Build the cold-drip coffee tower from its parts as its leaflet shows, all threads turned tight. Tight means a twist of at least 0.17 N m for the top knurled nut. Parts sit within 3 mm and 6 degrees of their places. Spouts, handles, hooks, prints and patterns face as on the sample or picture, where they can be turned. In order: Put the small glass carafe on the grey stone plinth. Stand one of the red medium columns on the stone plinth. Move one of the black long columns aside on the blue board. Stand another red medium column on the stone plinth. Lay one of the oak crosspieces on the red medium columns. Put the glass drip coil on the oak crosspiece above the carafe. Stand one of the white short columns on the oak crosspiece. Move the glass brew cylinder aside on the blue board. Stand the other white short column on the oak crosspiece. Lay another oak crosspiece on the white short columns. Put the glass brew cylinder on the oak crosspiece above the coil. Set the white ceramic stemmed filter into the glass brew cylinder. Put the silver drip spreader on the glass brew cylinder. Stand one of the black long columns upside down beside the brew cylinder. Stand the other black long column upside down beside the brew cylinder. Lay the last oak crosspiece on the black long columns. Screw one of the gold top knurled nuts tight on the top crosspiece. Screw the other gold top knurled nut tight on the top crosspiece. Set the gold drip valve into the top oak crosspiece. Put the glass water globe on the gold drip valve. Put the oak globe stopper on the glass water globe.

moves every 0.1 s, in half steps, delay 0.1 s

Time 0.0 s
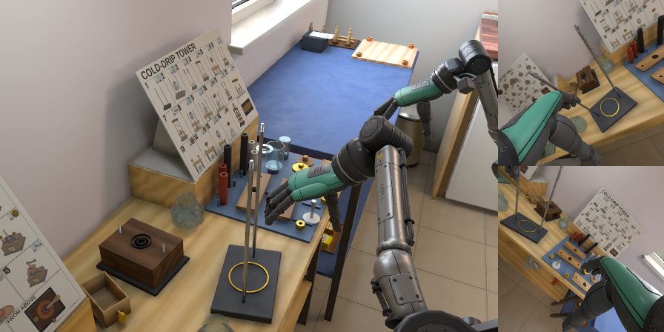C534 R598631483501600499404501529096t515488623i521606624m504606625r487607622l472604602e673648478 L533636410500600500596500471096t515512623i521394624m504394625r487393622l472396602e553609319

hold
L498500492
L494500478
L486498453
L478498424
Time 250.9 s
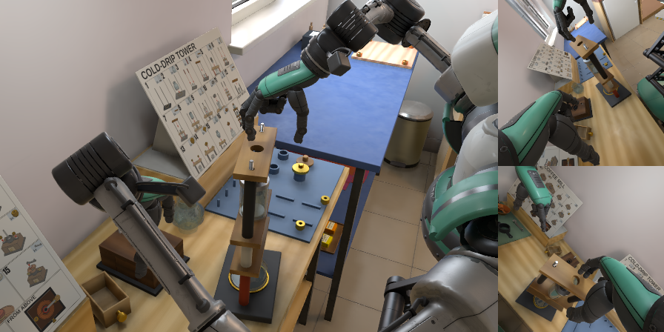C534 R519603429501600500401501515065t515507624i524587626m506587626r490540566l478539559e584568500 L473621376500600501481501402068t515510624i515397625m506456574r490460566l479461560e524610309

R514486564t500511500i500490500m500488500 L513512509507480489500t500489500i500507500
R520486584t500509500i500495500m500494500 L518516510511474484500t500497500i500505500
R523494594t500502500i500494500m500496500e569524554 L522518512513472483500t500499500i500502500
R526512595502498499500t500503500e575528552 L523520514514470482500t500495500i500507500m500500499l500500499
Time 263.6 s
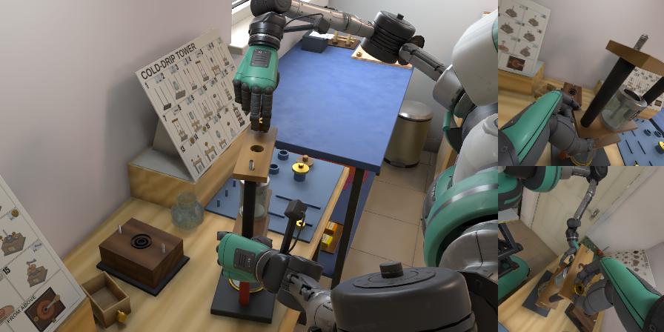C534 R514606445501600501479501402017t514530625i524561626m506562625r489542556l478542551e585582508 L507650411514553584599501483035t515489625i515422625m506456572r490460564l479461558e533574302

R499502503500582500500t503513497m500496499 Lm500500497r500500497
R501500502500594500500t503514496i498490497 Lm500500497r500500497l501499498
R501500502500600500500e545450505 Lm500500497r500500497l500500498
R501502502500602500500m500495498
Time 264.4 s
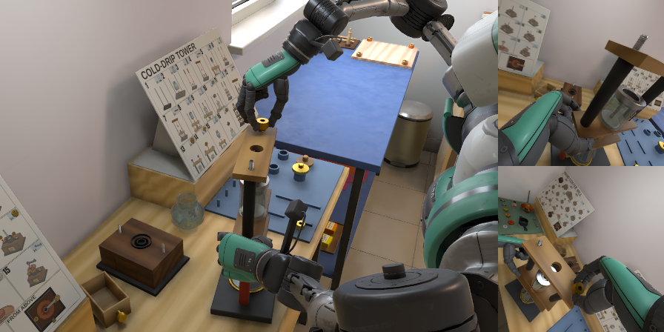C534 R514607445502600500400502491016t514531624i525561626m506562625r490543556l478542551e599564508 L507650411514553584599501483034t515488625i513422625m506456565r490459557l479460552e533574302

R501502497500602500500i497490497 Lt501467493m500499498r499499499l500499499
R499500498502602499500t502512497
R499500498502602499500t502513497m500495498e450462413
R499502498500602500500 Lr500498499l500499500
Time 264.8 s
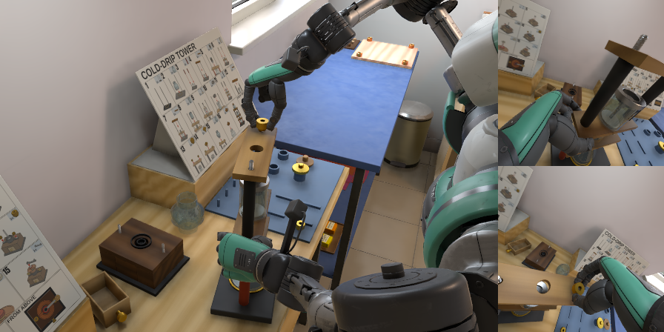C534 R514607446501600501420500561017t515530625i524561626m506562625r490543556l478542551e591553494 L507650411514553584599501483035t515488625i513422625m506455563r490458556l478459551e533574302

R501502497500602500500t503513497m500496499e451484415
R501502497500600500500t503511497i499492497m500497499
R499500498500586500500t504512497i498491497m500496498
R499502498500566500500t504513497i498490497m500495498
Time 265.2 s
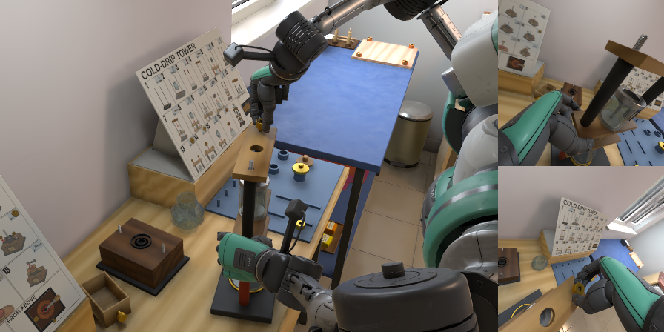C534 R514606445501600501481499598017t514530625i524561626m506562625r490543556l478542551e581549477 L507650411514553584599501483035t515488625i513422625m506455562r490457556l478458551e533574302

R499500498500538500500
hold
hold
R500502500499496498500t503509497i498492497m500496498
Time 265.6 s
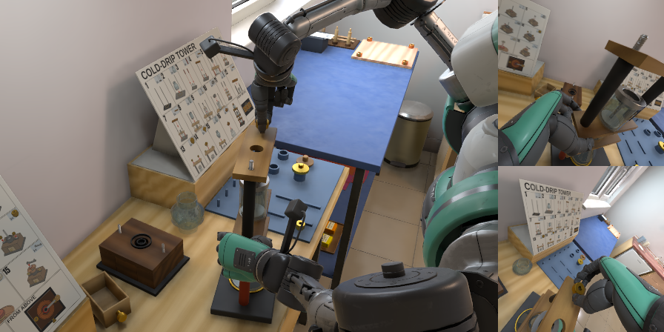C534 R514606445501600502513498599016t514531625i524561626m506562625r490543556l478542551e577551471 L507650411514553583599501483035t515488625i513422625m506455562r490457556l478458551e533574302

R500502500499488498500t501503499i499497499m500499499
R500502500500472500500t500499500i500501500m500501500e516490514
R500500500498454501500t500499500i500501500m500502500
R500500500500428500500t500499500i500502500m500502500
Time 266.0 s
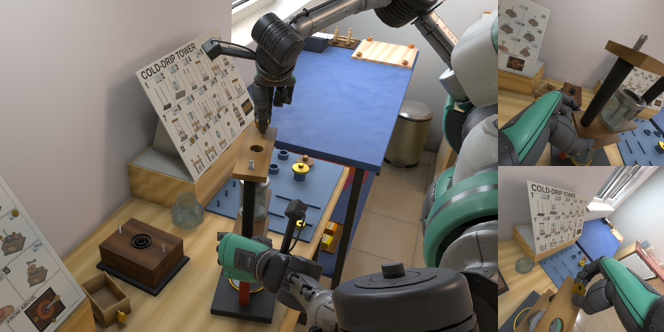C534 R514606445501600501503499600019t514529625i524562626m506563625r490543556l478542551e578550473 L507650411514553584599501483035t515488625i513422625m506455562r490457556l478458551e533574302

R500500500500406500500t499498500i500502500m500502500e546496570
R501500502500394500500t500495500i500507500m500505501r500499501l500499501 Lt500467493i506533491
R503498501498392501500i500506499m500504500r500500503
R501500502500394500500t501498500i500504499r500498506l501498505e553534589
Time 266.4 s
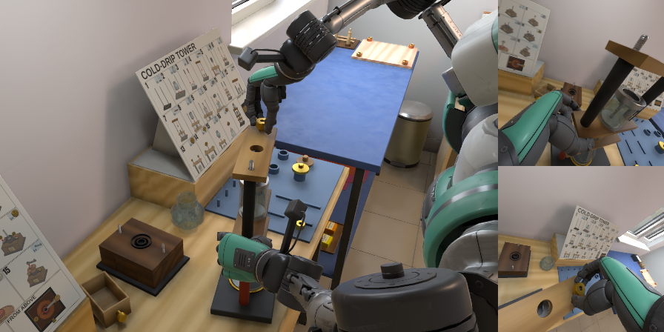C534 R514607445501600501445500584025t514527625i524566626m506567625r490543556l478541551e586550485 L507650411514553584599501483035t515488625i515422625m506455562r490457556l478458551e533574302

R499500503500394500500i500500499r500499503l501499504
R499500503500394500500r500497504l501498504
R500498504497394499500r500498504l500500504e536562569
R499500503497394499500
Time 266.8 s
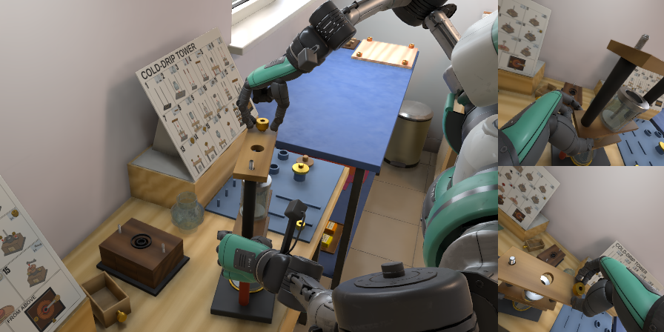C534 R514607445502600502402501522030t515525625i524569625m506569625r490541561l479539556e596559503 L507650411514553584599501484035t514488625i517422626m506455562r490457556l478458551e533574302

R498500504498394501500l500500502
R497500502498394501500r500501501 Lt502467493
R497500502497394499500r500501501e473554510
R498500501499394498500
